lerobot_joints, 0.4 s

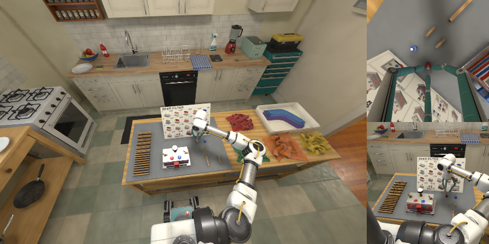R joints 86 44 -82 105 86 -95 -45, 598 -191 76, 0 -1 -100, -27 96 -1, 26, tips 0 -19 200, 17 10 199, -17 10 200. Torso joints 344. Base. Camera 89 -17 1001, 60 -7 -80, -11 -99 0
{"j1.pos": 86.2, "j2.pos": 43.6, "j3.pos": -82.2, "j4.pos": 104.5, "j5.pos": 85.8, "j6.pos": -94.8, "j7.pos": -45.2, "grip.pos": 15, "thumb_x.pos": 0.0, "thumb_y.pos": -19.3, "thumb_z.pos": 199.9, "index_x.pos": 16.6, "index_y.pos": 9.8, "index_z.pos": 199.5, "middle_x.pos": -16.6, "middle_y.pos": 9.7, "middle_z.pos": 199.7, "t1.pos": 343.7, "forward.pos": 0.0, "left.pos": 0.0, "turn_left.pos": 0.0}

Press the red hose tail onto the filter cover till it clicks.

{"j1.pos": 85.8, "j2.pos": 43.8, "j3.pos": -82.0, "j4.pos": 104.5, "j5.pos": 85.8, "j6.pos": -94.5, "j7.pos": -41.9, "grip.pos": 15, "thumb_x.pos": 0.0, "thumb_y.pos": -19.3, "thumb_z.pos": 199.9, "index_x.pos": 16.6, "index_y.pos": 9.5, "index_z.pos": 199.1, "middle_x.pos": -16.9, "middle_y.pos": 9.8, "middle_z.pos": 199.8, "t1.pos": 343.7, "forward.pos": 0.0, "left.pos": 0.0, "turn_left.pos": 0.0}
